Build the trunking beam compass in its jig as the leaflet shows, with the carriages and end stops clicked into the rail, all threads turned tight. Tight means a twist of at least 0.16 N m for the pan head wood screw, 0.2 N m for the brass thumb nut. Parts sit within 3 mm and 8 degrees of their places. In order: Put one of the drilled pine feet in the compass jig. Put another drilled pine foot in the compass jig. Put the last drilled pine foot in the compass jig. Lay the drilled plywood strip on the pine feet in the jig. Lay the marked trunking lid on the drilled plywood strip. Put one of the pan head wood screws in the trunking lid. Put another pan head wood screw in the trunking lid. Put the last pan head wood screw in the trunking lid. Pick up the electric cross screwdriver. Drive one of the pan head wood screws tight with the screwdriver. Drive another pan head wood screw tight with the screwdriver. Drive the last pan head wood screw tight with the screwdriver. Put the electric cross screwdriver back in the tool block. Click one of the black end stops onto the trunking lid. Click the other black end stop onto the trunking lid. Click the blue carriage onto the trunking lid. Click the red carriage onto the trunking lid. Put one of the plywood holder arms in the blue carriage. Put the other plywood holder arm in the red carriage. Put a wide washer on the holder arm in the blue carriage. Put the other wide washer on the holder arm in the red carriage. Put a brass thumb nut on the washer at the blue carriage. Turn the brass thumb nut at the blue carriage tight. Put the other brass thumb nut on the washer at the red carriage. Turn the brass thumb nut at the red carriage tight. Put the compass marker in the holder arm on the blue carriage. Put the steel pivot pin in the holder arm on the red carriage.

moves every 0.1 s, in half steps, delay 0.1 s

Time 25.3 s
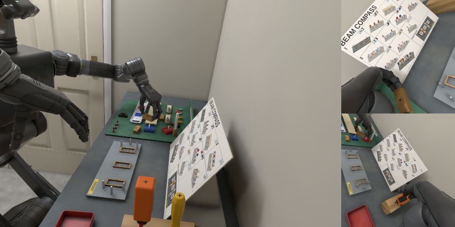C526 R445568350500600500584500554096t515488623i521606624m504606625r487607622l472604602e363562341 L485616476500600500415500553048t515485624i524422625m506422625r490458556l478458551e444597560

L466498394500482500500
L470496392500482500500
L472498392500482500500
L474498394500482500500
L474498394498484498500
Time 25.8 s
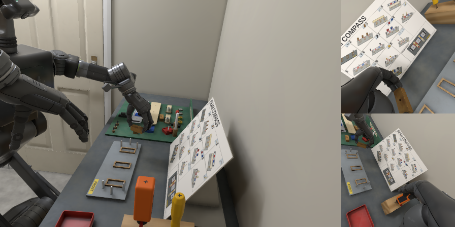C526 R445568350500600500584500554096t515488623i521606624m504606625r487607622l472604602e363562341 L478616448500600501408499538048t515485624i524422625m506422625r490458556l478458551e453596532

L472498392498484498500e506486382
L472496394500482500500e500468386
L472496392500482500500e496444390
L474500394500482500500e488444394
L474508394498482498500e476466390
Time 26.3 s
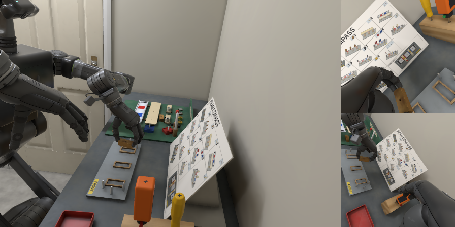C526 R445568350500600500584500554096t515488623i521606624m504606625r487607622l472604602e363562341 L471616423500600501403499525048t515485624i524422625m506422625r490458556l478458551e453590508

L476530410498482500500e470484404
L480560432498484500500e472488426
L490576464500484498500e482488458
L496578488498486498500e490496476
L498564502498490500500e494510490
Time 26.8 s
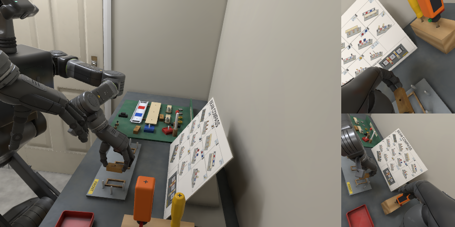C526 R445568350500600500584500554096t515488623i521606624m504606625r487607622l472604602e363562341 L467631404500600501400500509048t515485624i524422625m506422625r490458556l478458551e446584487

L500548504e496518496
L498530504500498500500
L498514502
hold
hold
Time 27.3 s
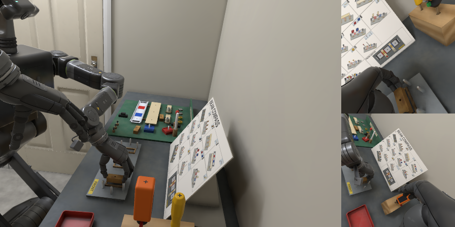C526 R445568350500600500584500554096t515488623i521606624m504606625r487607622l472604602e363562341 L467638405500600500400500506048t515485624i524422625m506422625r490458556l478458551e446587486

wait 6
L500498506
hold
hold
hold
L498498502502500500500
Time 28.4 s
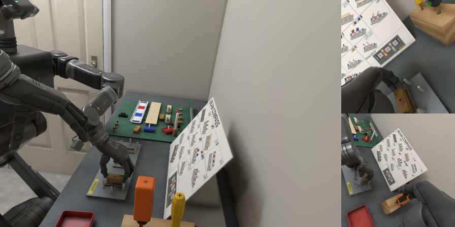C526 R445568350500600500584500554096t515488623i521606624m504606625r487607622l472604602e363562341 L467638405500600500400500506048t515485624i524422625m506422625r490458556l478458551e446587487

L500502500510500504500
L502506498518498506500
L502508496520498506500
L500506498512500504500
L500504502
